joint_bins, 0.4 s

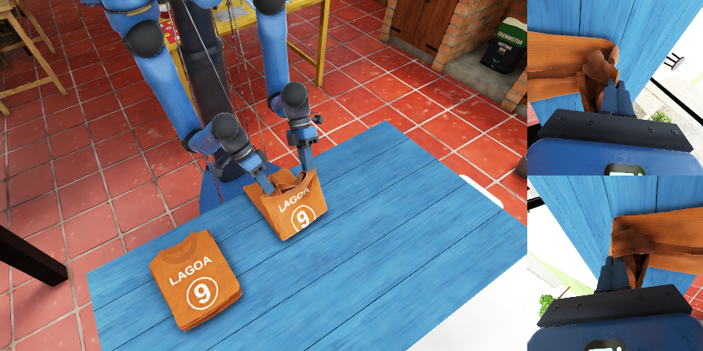R joints -12 12 127 5 -101 -75, 547 -95 954, 57 21 -79, -82 7 -57, 3. L joints -21 12 126 -3 -99 -67, 539 53 948, 60 -17 -78, 80 13 58, 4. Torso joints 598. Base. Camera 1008 -326 1676, -56 27 -79, 51 86 -7

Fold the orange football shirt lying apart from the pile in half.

127 129 126 128 129 128 1 129 128 127 129 129 128 18 128 83 127 128
